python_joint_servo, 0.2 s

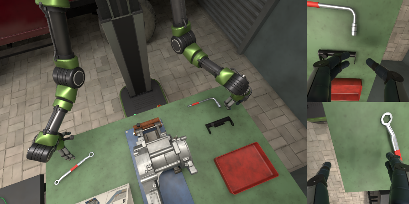R joints 34 24 58 -23 -116 -38, 447 -513 835, 0 0 -100, 100 0 0, 126, tips 0 -75 146, 12 74 147, -12 74 147. L joints 17 14 84 -39 -80 -104, 561 437 900, 11 3 -99, 0 100 3, 38, tips 0 28 145, 12 -27 147, -12 -27 147. Torso joints 724. Base. Camera 760 -70 1682, -43 10 -90, 33 94 -5
right.servo_j([0.591, 0.425, 1.021, -0.408, -2.018, -0.661])
right.gripper.move(0.126)
right.move_thumb(0.000, -0.075, 0.146)
right.move_index(0.012, 0.074, 0.147)
right.move_middle(-0.012, 0.074, 0.147)
left.servo_j([0.297, 0.248, 1.457, -0.673, -1.391, -1.812])
left.gripper.move(0.038)
left.move_thumb(0.000, 0.028, 0.145)
left.move_index(0.012, -0.027, 0.147)
left.move_middle(-0.012, -0.027, 0.147)
torso.move(0.724)
base.move(0.000, 0.000, 0.000)

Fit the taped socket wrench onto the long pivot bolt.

right.servo_j([0.590, 0.427, 1.014, -0.407, -2.014, -0.659])
left.servo_j([0.298, 0.250, 1.451, -0.674, -1.387, -1.810])
left.move_thumb(0.000, 0.028, 0.146)
base.move(0.000, 0.000, -0.001)
